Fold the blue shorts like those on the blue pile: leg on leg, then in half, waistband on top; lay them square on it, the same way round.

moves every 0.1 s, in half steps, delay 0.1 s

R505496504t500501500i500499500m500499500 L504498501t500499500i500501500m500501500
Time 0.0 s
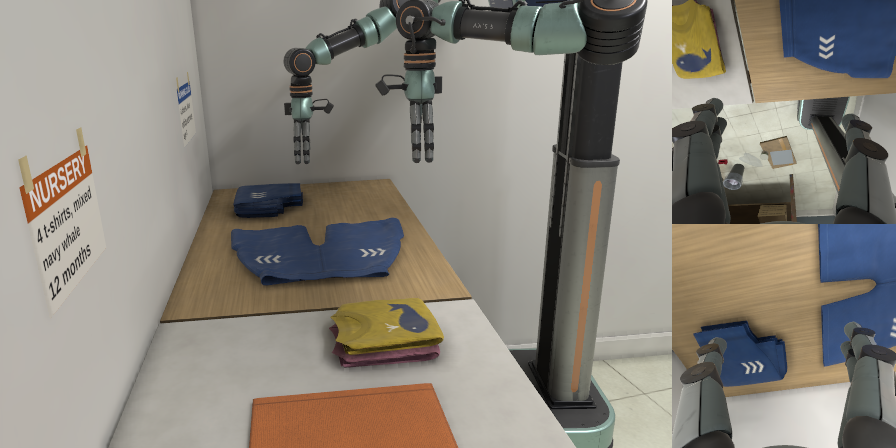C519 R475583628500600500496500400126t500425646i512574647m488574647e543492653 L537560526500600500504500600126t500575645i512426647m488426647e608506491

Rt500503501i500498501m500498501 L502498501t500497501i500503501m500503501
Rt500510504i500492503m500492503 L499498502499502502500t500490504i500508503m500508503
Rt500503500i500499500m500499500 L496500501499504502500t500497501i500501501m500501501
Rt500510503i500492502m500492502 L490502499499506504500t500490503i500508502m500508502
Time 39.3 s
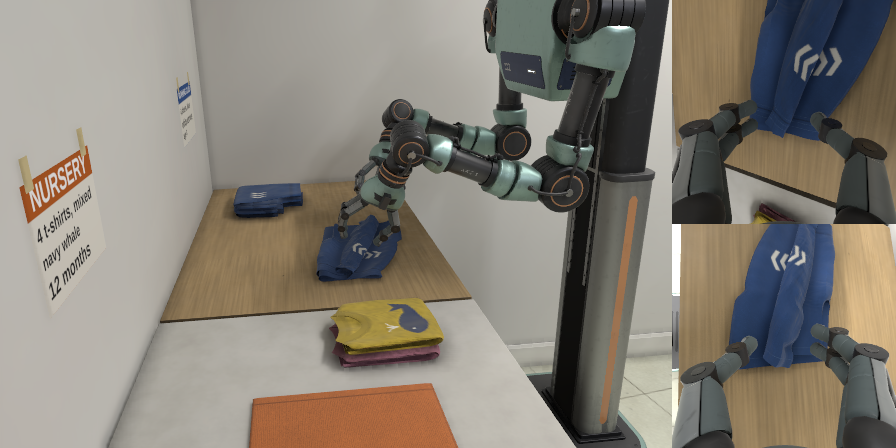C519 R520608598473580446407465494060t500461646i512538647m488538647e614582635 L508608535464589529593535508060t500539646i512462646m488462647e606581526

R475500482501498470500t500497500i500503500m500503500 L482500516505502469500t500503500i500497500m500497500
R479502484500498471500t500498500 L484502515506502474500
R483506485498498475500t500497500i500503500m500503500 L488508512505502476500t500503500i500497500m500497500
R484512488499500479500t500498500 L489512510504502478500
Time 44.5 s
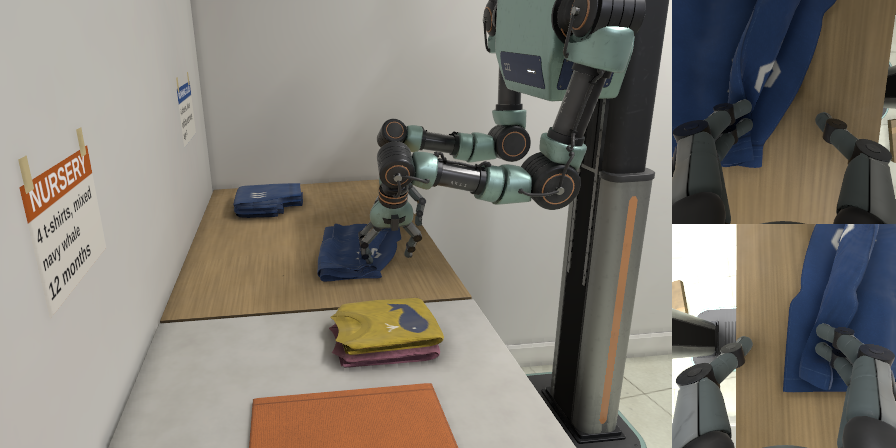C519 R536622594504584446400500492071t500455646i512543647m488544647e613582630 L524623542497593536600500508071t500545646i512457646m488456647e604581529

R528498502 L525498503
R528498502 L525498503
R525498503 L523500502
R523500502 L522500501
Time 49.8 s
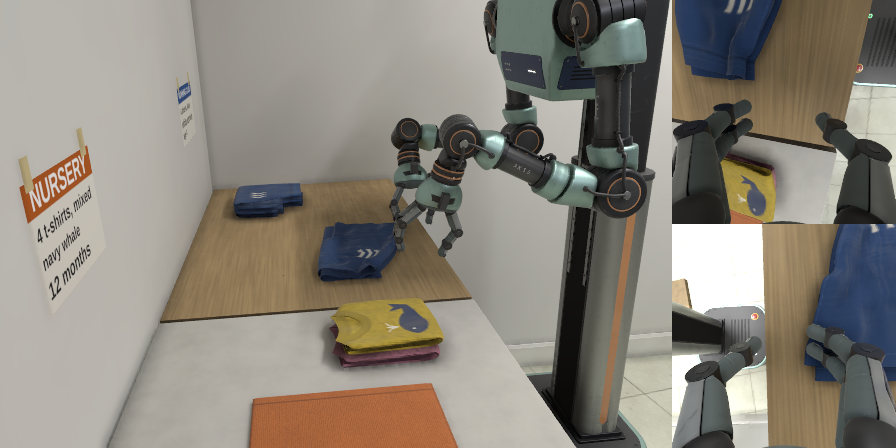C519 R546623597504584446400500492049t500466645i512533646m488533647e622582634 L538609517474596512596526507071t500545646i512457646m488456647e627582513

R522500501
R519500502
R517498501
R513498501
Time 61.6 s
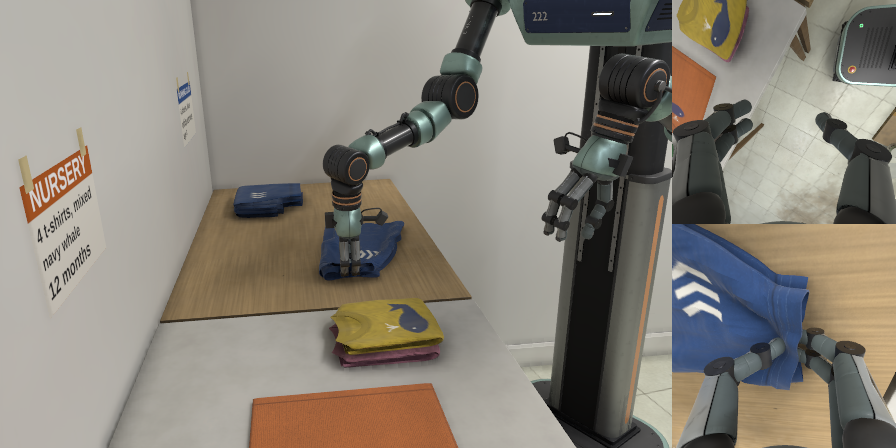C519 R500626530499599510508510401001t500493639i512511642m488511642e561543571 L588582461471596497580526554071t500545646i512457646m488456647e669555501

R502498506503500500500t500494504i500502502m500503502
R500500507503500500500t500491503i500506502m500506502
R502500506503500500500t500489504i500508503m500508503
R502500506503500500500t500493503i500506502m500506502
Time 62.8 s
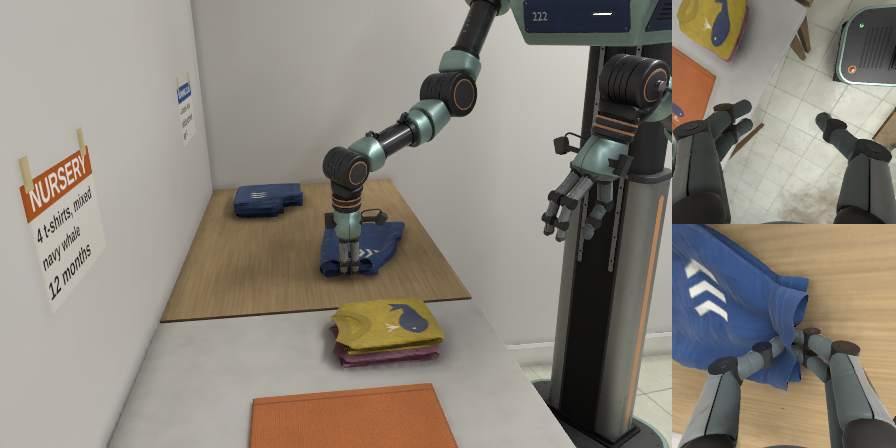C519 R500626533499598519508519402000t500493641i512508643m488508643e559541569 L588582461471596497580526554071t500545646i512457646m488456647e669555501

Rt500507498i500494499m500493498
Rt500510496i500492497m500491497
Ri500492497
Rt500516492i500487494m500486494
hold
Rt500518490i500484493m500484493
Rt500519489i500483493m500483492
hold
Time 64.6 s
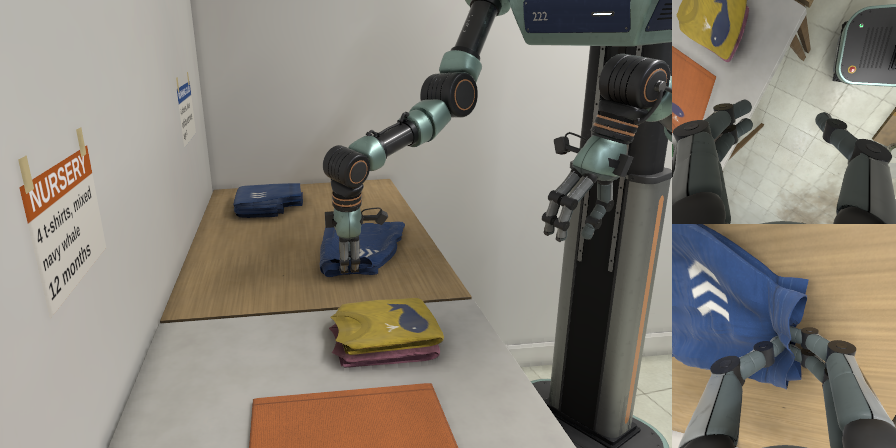C519 R500625533499598520508520402000t500493642i512507645m488507645e560542569 L588582461471596497580526554071t500545646i512457646m488456647e669555501

R500478507
R500476507
R500474507m500483491
R500476507
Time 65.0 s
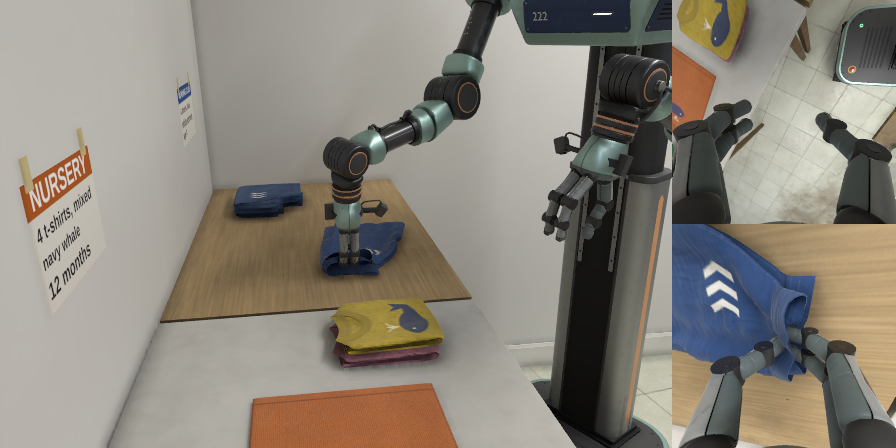C519 R500621534498598519508519402000t500493642i512507644m488507645e562543571 L589582461471596497580526554071t500545646i512457646m488456647e669554501

R502478506499500498500
R502476506497500500500
R500478507
R500480507
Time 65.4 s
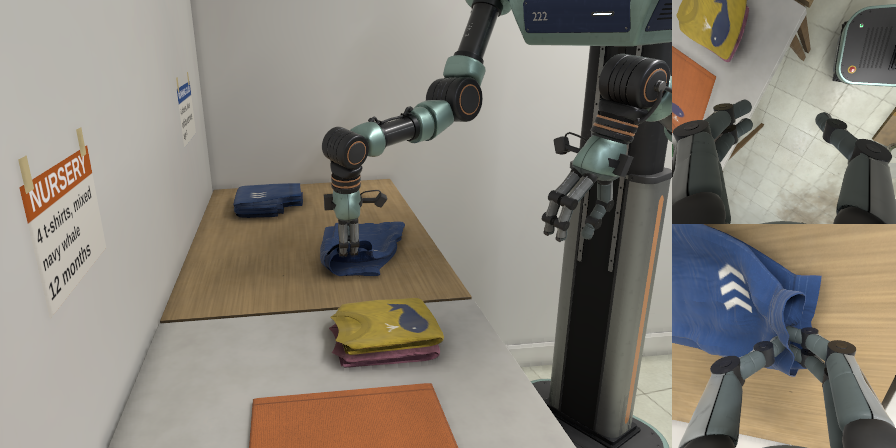C519 R500616535499598518508518402000t500493642i512507644m488507645e563545573 L588582461471596497580526554071t500545646i512457646m488456647e669554501

R501484504
R501488504
R502492503
R501494502
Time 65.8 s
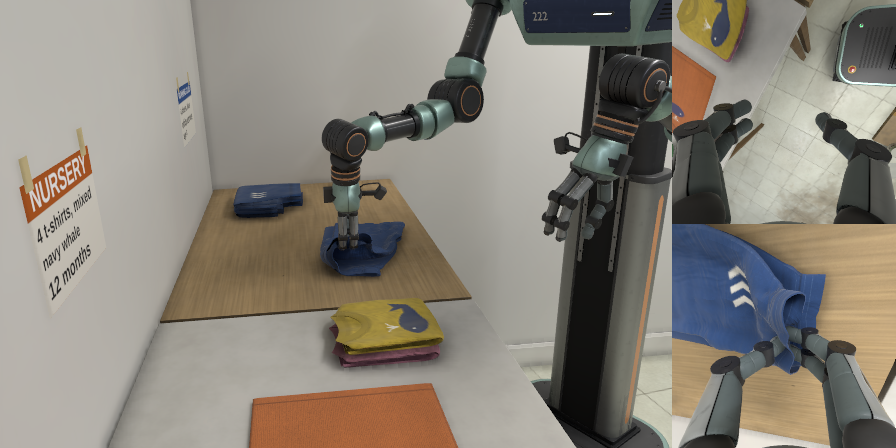C519 R500613536499598518508518402000t500493642i512507644m488507645e564545574 L588582461471596497580526554071t500545646i512457646m488456647e669554501

hold
hold
hold
R500502500
R502504499
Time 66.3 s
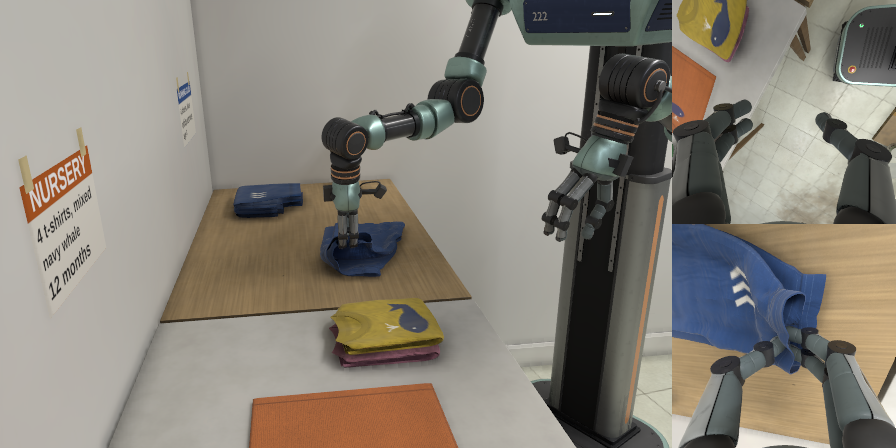C519 R500612536499598518508518402000t500493642i512507644m488507645e564545574 L588582461471596497580526554071t500545646i512457646m488456647e669554501

R502508499
R502512496
R502516496
R503518493
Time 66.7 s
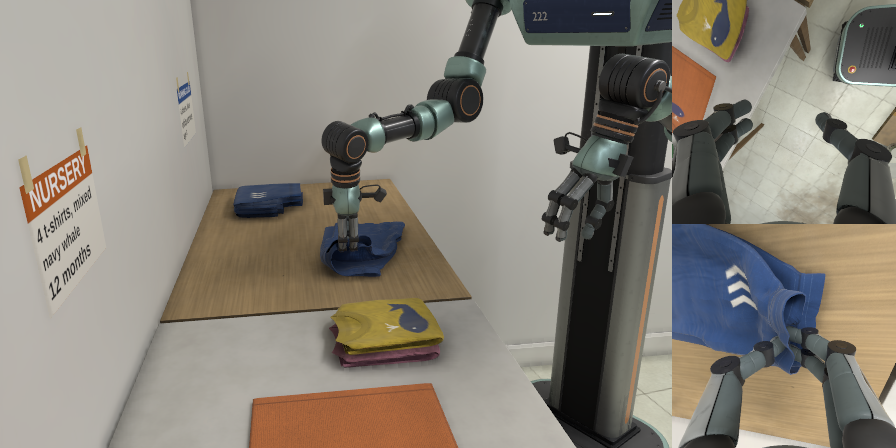C519 R500614536499598518508518402000t500493642i512507644m488507645e564545573 L588582461471596497580526554071t500545646i512457646m488456647e669554501

R503520493
R503522493
R503520493501500502500
R503520493
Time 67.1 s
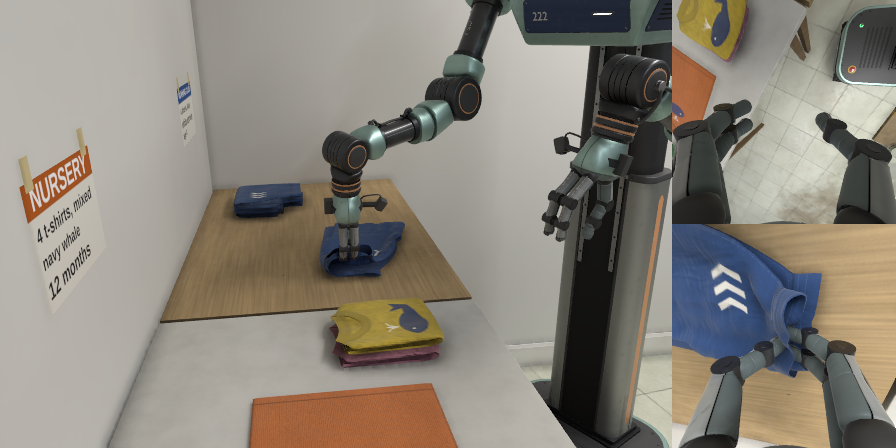C519 R500619534499598518508518402000t500493642i512507644m488507645e562544571 L588582461471596497580526554071t500545646i512457646m488456647e669554501

R502518496
R500514497500500500500
R500510497
R502506499m500483492
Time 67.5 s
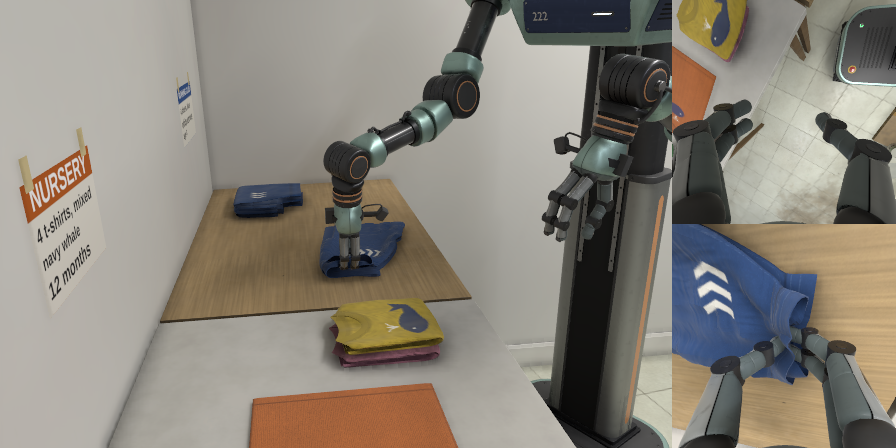C519 R500623533498598519508519402000t500493642i512507644m488507645e561542570 L588582461471596497580526554071t500545646i512457646m488456647e669554501

R502500503t500514493i500489495m500488495
R502496506t500500499i500500499m500500499
R501496504t500490503i500509502m500509502
Rt500489503
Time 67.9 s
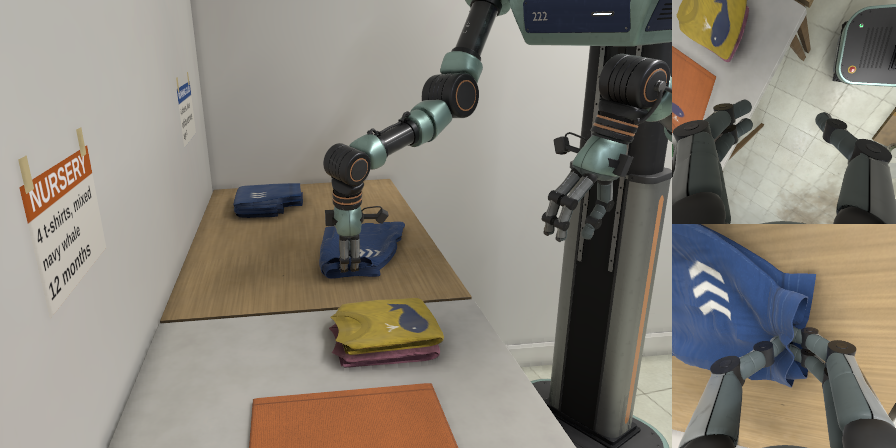C519 R500624532498598519508519402000t500493643i512507645m488507645e560542570 L588582461471596497580526554071t500545646i512457646m488456647e669554501

R501498502499500498500t500485503i500513502m500513502
R503498500t500493501i500506501m500506501
Rt500494500i500506500m500506500
R502496499498500501500i500504500m500504500
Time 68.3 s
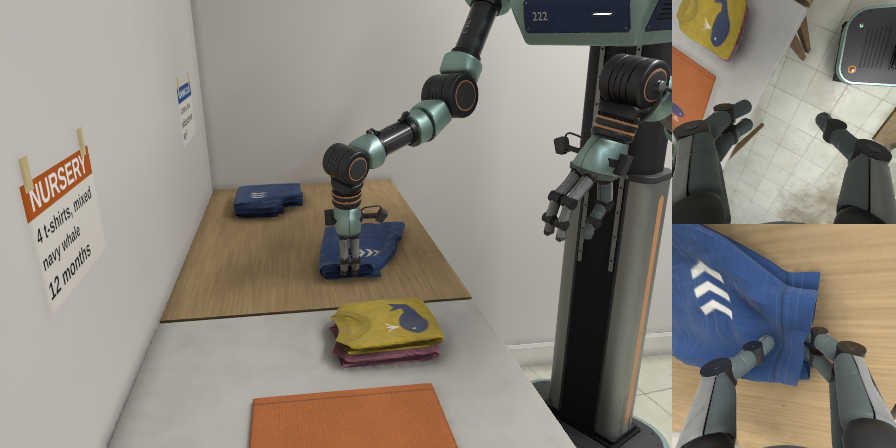C519 R500624533499598518508518402022t500479646i512519647m488519647e560542570 L588582461471596497580526554071t500545646i512457646m488456647e669554501

Rt500496500i500505500m500506500
Rt500497500i500504500
Rt500496500i500505500m500505500
R502498499497500500500t500496500
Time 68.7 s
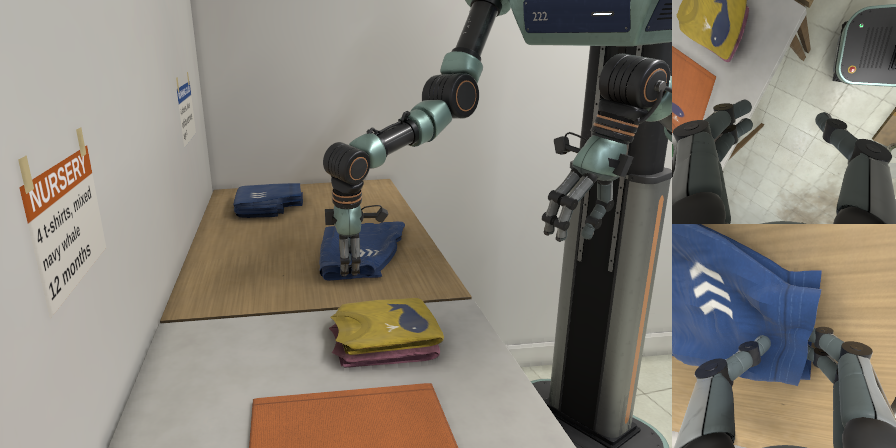C519 R500624532498598518508518402030t500476645i512523647m488523647e561542570 L589582461471596497580526554071t500545646i512457646m488456647e669554501

Rt500495500i500505500m500504500
Rm500504500
Rt500495500i500505500m500505500
hold
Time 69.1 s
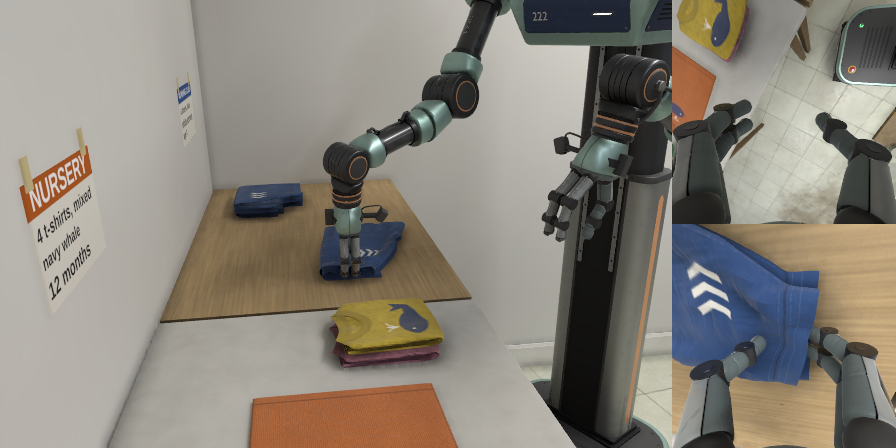C519 R500624532499599516508516402040t500471645i512528647m488528647e561542570 L588582461471596497580526554071t500545646i512457646m488456647e669554501

R502498499t500495500i500505500m500505500
Ri500504500
R502498499497500500500t500495500i500505500m500505500
Ri500504500
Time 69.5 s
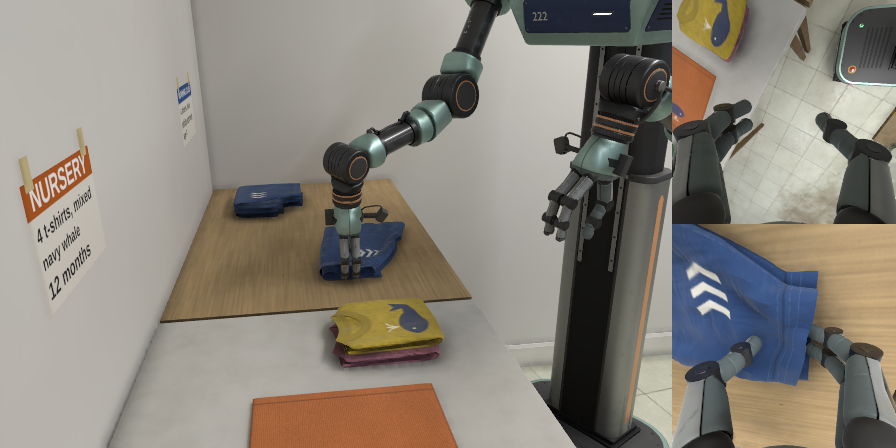C519 R500624532499599516508516402049t500466645i512533647m488533647e560542570 L588582461471596497580526554071t500545646i512457646m488456647e669554501

R501498502t500495500i500505500m500505500
Ri500504500
R502496499t500495500i500505500m500505500
R502496499498500501500
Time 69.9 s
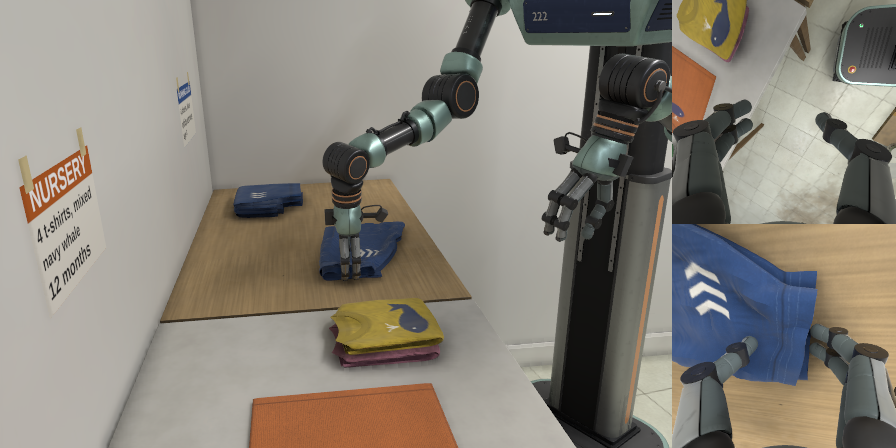C519 R500624532499599515508515402059t500461645i512537647m488537647e561542570 L588582461471596497580526554071t500545646i512457646m488456647e669554501

Rt500495500i500505500m500505500
R503500500m500504500
R503498500499500498500t500495500i500505500m500505500
hold
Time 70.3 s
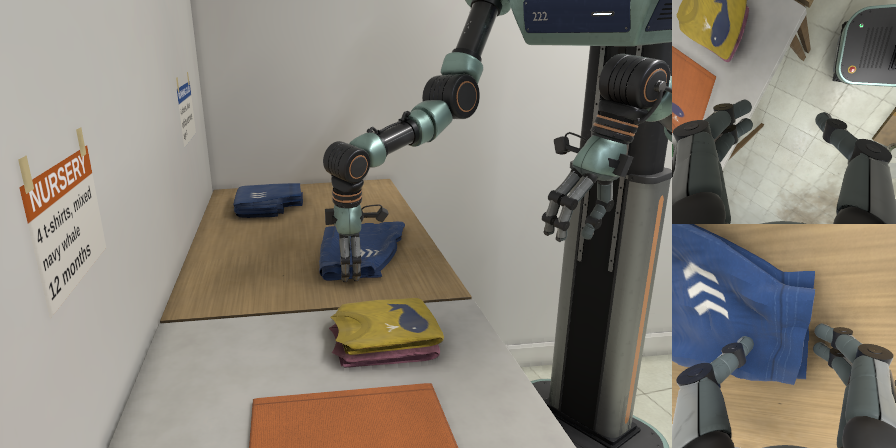C519 R500624531499599515508515401069t500456645i512542647m488542647e561542570 L588582461471596497580526554071t500545646i512457646m488456647e669554501

hold
R500498500498500501500t500499500
hold
hold
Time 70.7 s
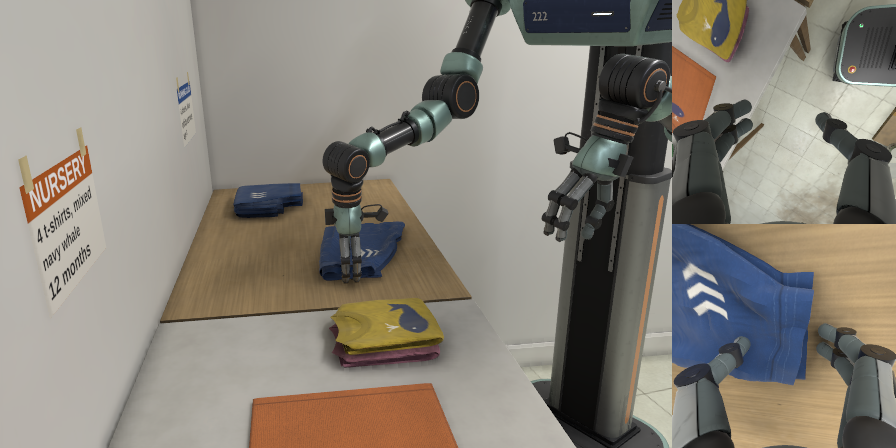C519 R500624531499599514508514401075t500453645i512545647m488545647e561542570 L588582461471596497580526554071t500545646i512457646m488456647e669554501

R501500504
R502502506497500500500
R501504509494500499500
R501504509493500500500
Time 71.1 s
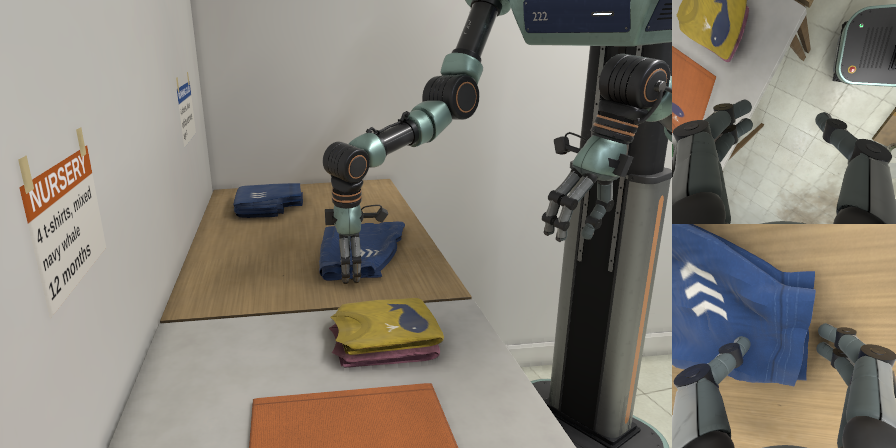C519 R501624531499599512508513401075t500453645i512545647m488545647e561543571 L588582461471596497580526554071t500545646i512457646m488456647e669554501

R501504509493500500500
R501506509494500499500
R501506509496500498500
R501506509497500500500
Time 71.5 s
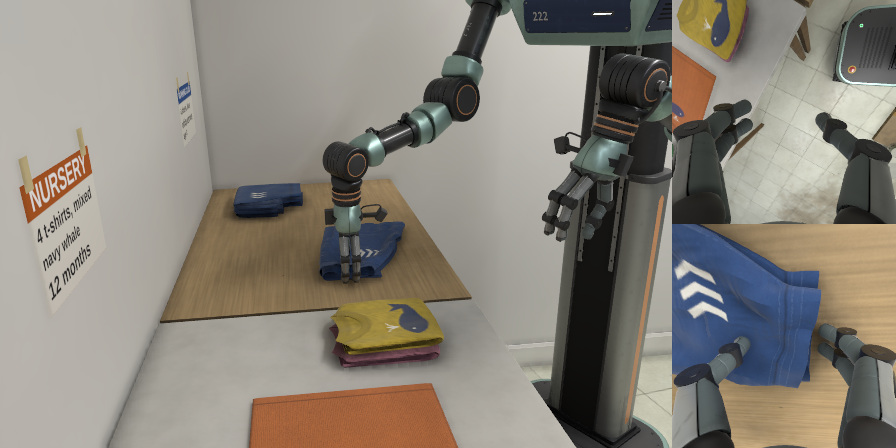C519 R500625532499600507508507401076t500453645i512546646m488547647e562544574 L589582461471596497580526554071t500545646i512457646m488456647e669554501

R501506509t500505500i500496500m500496500
R501506509503500500500t500512499i500491500m500490500
R500506510t500521498i500483499m500483499
R503504510t500523496i500480498m500479498
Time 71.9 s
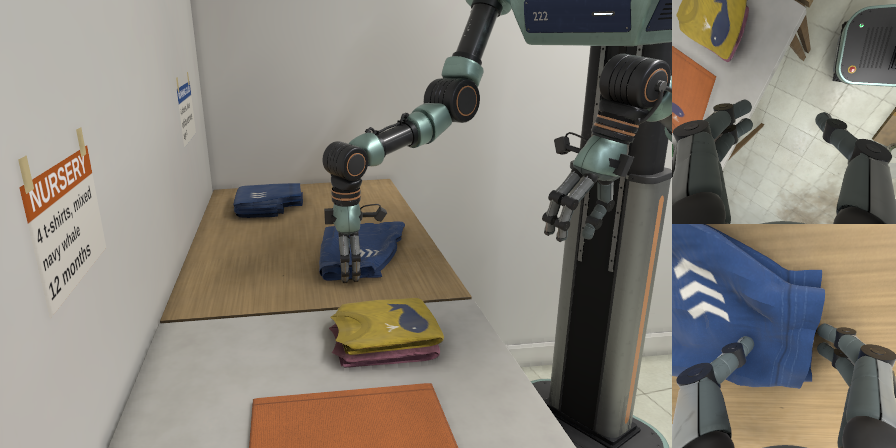C519 R500625533499600506508506400071t500457645i512545646m488546646e562545575 L589582461471596497580526554071t500545646i512457646m488456647e669554501

R503504510504500499500t500495501i500499501m500499501
R501502509t500489502i500505501m500504501
R501502509t500484503i500509502m500508502
R501504509t500493501i500505501m500505501
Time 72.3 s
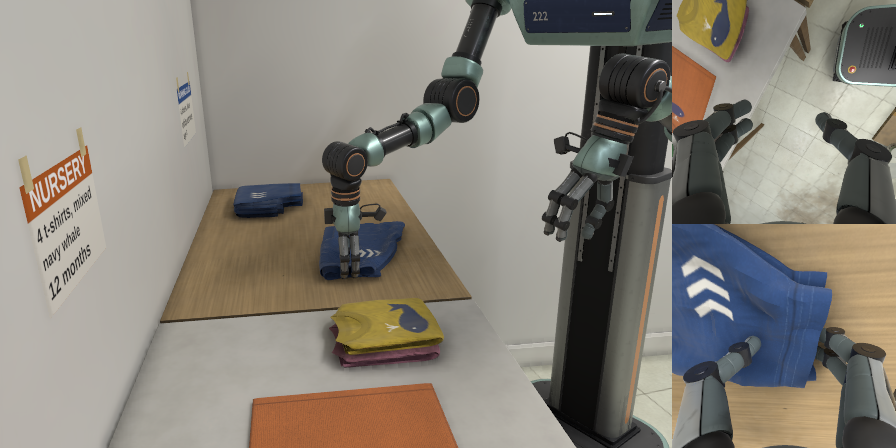C519 R500625535499600507508507401054t500463646i512534646m488534646e562545576 L589582461471596497580526554071t500545646i512457646m488456647e669554501

R502504506503500500500t500500499i500504501
R502506506t500504500i500500501m500500501
R503506508504502499500t500505499i500499500m500498500
R503506510t500505500i500496500m500495500
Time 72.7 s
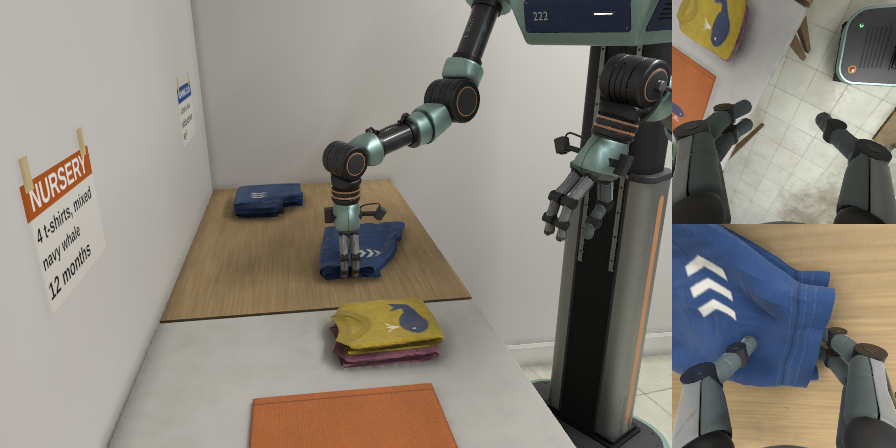C519 R500625535499600507508507401057t500462646i512536646m488536647e562546576 L589582461471596497580526554071t500545646i512457646m488456647e669554501

R501506512504500499500t500516497i500486498m500486498
R502506513t500526492i500477495m500477495
R502504513506500501500t500528490i500475494m500475494
Rt500518494i500482496m500482496
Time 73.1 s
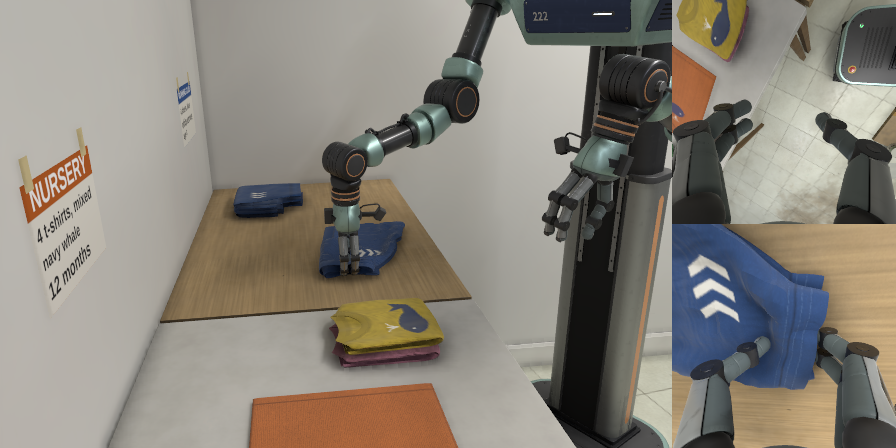C519 R500626537499600509508509401023t500481641i512521644m488521644e562546577 L588582461471596497580526554071t500545646i512457646m488456647e669555501

R501498504503500500500t500506500i500491499m500491499
R502498506t500499503i500498501m500498501
R502498506503500500500t500494504i500502502m500503502
R502500506t500490505i500508503m500508503
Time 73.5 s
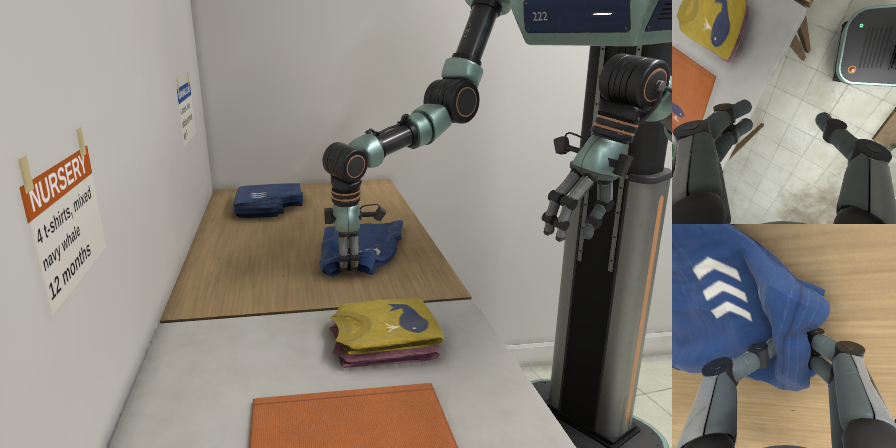C519 R500626538499599511508511401005t500489640i512512643m488512643e562546577 L589582461471596497580526554071t500545646i512457646m488456647e669555501

R501500504503500500500t500487504i500511503m500512503
R500498507503500500500t500491504i500508503m500509503
R502500506503500500500t500493503i500508503m500508503
R502502506504500499500i500504502m500504502
